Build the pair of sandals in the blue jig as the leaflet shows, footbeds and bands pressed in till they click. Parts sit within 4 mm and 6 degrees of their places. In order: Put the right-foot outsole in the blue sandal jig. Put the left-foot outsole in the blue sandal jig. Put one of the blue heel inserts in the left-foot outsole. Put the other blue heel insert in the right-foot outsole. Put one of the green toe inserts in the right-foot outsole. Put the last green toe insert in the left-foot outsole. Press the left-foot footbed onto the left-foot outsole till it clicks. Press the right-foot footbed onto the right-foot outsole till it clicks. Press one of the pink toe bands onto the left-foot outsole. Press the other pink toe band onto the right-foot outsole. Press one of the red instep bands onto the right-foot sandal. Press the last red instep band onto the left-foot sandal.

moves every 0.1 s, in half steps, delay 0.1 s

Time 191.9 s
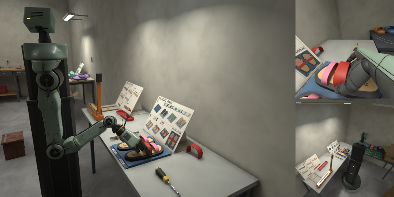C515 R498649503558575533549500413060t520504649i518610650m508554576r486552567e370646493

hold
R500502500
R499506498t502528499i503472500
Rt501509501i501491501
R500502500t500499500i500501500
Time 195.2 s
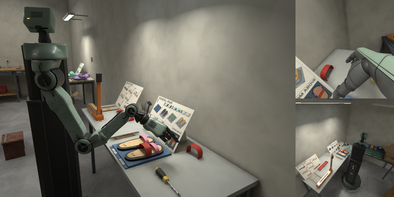C515 R536626495556573539557500418074t519493649i520619650m508552589r487549579e412638495

R600538502498496501500
R593550514498498501500
R582558521
R561554525
R539542523
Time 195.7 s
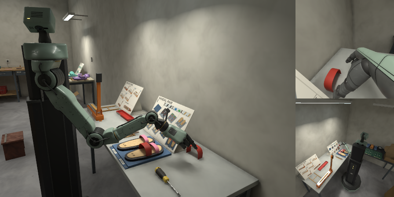C515 R561638498554574540559501419074t519493649i520619650m508552589r487549579e428629495

R516524514
hold
R498502501
R500502500
R502506501
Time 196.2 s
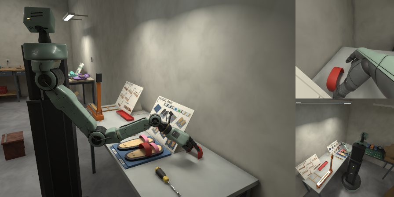C515 R565642500555574539559500419074t519493649i520619650m508552589r487549579e431628496

R511518510499500502500
R521532517
R529538521
R529540521500502500500
R526532518
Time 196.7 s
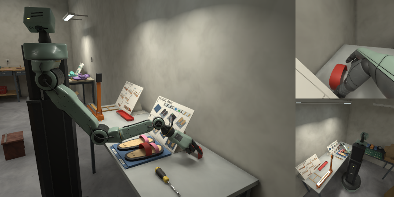C515 R570650504554575539559500419074t519493649i520619650m508552589r487549579e434625498

R518524514
R508512508
R501504502
hold
R499500498t500501500i500499500
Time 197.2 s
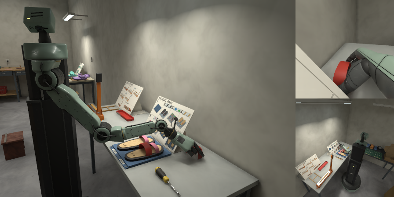C515 R574654506554575539558500419074t519493649i520619650m508552589r487549579e437623500

Rt500505500i500495500
Rt500508500i500492500
Rt500510500i500491500
Rt500501500i500498500
Rt500512501i500487501m500500498r500500498
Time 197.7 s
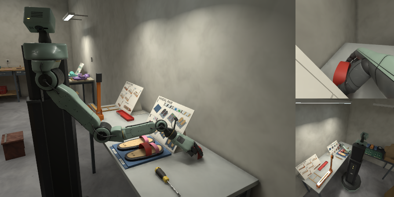C515 R574654506554575539558500419063t519500649i520611650m508552589r487549579e437623499

Rt501527500i502473500m500500496r500500496
Rt502537498i503464498
Rm500500496r500500497
Rt502537497i503463497m500500496r500500497
Rm500500496r500500497
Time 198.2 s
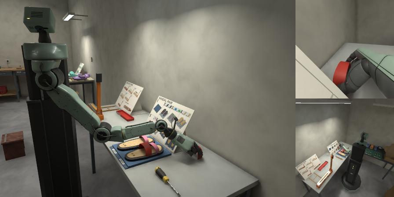C515 R574654506554575539558500419059t520503649i520609650m508552584r487549575e437623499

Rm500500496r500500497
Rm500500496r500501497
R500496500
R500478500m500501497r500501497
R501458496
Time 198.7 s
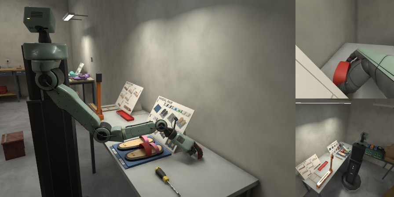C515 R574652506554575539558500419059t520503649i520609650m508553578r487550570e437623500

R503452481
R504460462m500501499r499502498
R493464452
R477462454
R450462470501500498500
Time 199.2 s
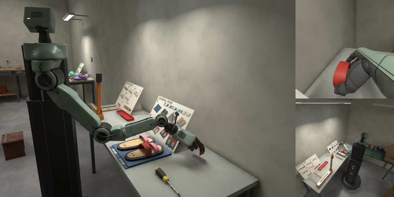C515 R572641497554575539558500419060t520503649i520609650m508554576r486552567e437623495

R428460486501502498500
R412460505501502498500
R404462520501502498500
R402468528502504499500
R401470533502504499500
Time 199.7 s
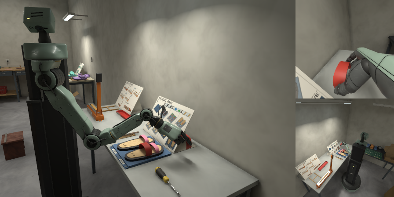C515 R551631497557573538556499417060t520503649i520609650m508554576r486552567e424632496

R402472537
R400474537501502502500
R401478539501504502500
R402482543
R402488545501502502500
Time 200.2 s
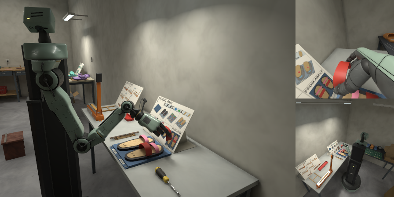C515 R523624507559572536553499415060t520503649i520609650m508554576r486552567e407640499

R403494547501502502500
R403502549501502502500
R406514550499502502500
R410532551499502504500
R418548551499502504500
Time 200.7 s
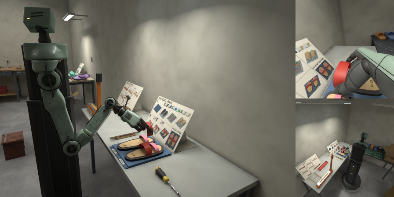C515 R496624520560573534550499413060t520503649i520609650m508554576r486552567e389645501

R434566547499502504500
R449578541
R467574530
R484558517
R494532508
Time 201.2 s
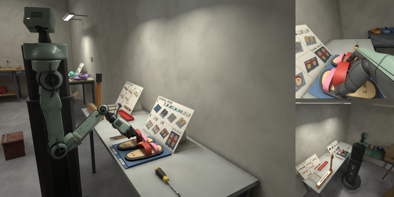C515 R482642530559574532548500413060t520503649i520609650m508554576r486552567e372646493

hold
hold
hold
R501506502498502501500
R501512504495504503500
R501516504
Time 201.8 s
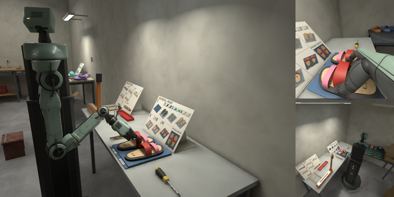C515 R482645531559574532548500412060t520503649i520609650m508554576r486552567e370646492

R501518502
R500512500
hold
hold
R500510500
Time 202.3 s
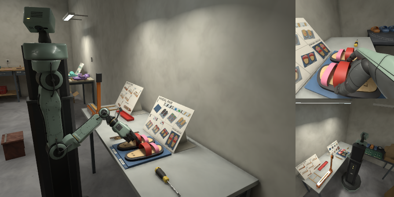C515 R482649532558576530547499412060t520503649i520609650m508554576r486552567e370646492

R502522501
R502524501
R502524501
R505524503
R505520503
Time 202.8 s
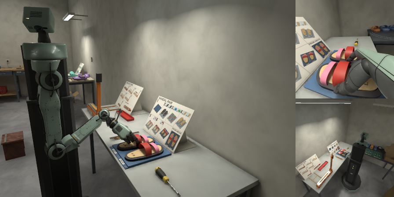C515 R482651532559575530547499412060t522503649i521609651m508554576r486552567e369646491

R502510501
R500500500
R500494500
R500492500
R500492500
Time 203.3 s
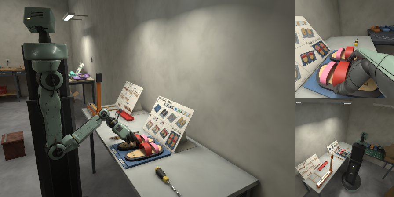C515 R482651532558576530547499412060t521503649i520609650m508554576r486552567e369646492

hold
hold
hold
R498502501
R498506501t502528499i501472499
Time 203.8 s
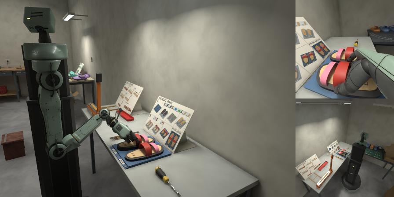C515 R482650532558576530547499412060t520503649i520609650m508554576r486552567e370646492

R500506500t500509501i500491501
Rt500499500i501500500
Ri501501500
hold
Rt499500500i500501500
Rt500498500i500502500
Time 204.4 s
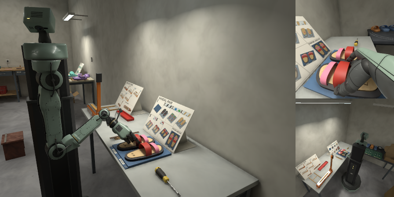C515 R482651532558576530547499412066t520499649i520613650m508554576r486552567e369646492

Rt499496500i499504500
Ri500503500
Ri500501500m500499505r500498505
Rt500499500i500501500m500498509r501497508
Rm500498509r501497509
Rm500500507r500499506
Rm500500505r500500505
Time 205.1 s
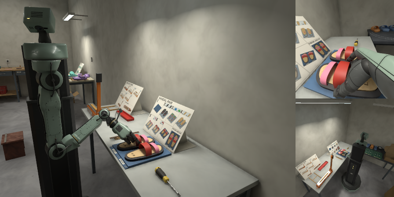C515 R482651532558576530547499412070t520496649i520617650m508552586r487549576e369646492

Rr500500503
R498498499
R485484492
R474470486t500498500i500502500
R471462483t500494499i500505499
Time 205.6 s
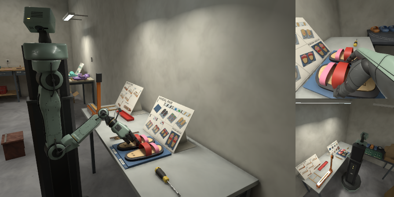C515 R479647530558576530547499412071t520495649i520617650m508552589r487549579e368646490

R473456484t500492498i500508498m500500501
R485446492503500495500t500494499
R499434498505500495500
R508422500502498499500t500499500
R511418501499498502500
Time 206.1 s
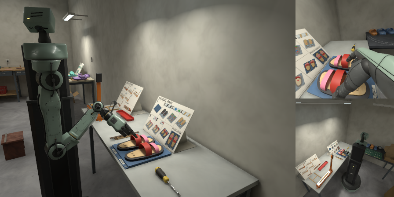C515 R476631528559574532548500412083t519487647i520625648m508552590r487549579e372646494

R500436500499498504500
R491456498499500504500
R491478498
hold
R500500500
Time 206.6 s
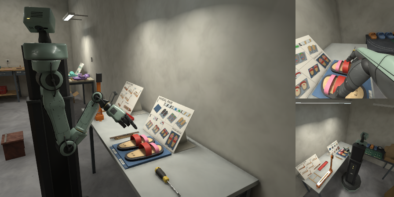C515 R475620528557575532548500412083t519487647i520625648m508552590r487549579e381646501

hold
hold
hold
hold
hold
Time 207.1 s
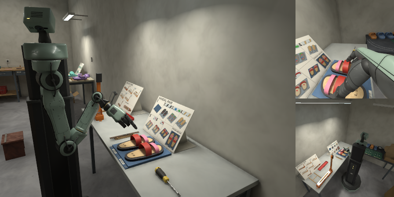C515 R475620528557575532548500412083t519487647i520625648m508552590r487549579e381646501

hold
hold
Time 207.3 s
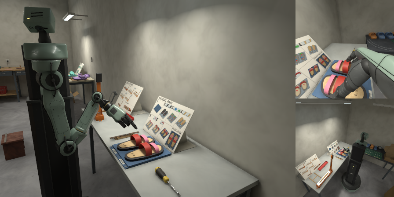C515 R475620528557575532548500412083t519487647i520625648m508552590r487549579e381646501

hold
hold
hold
hold
hold
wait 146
done
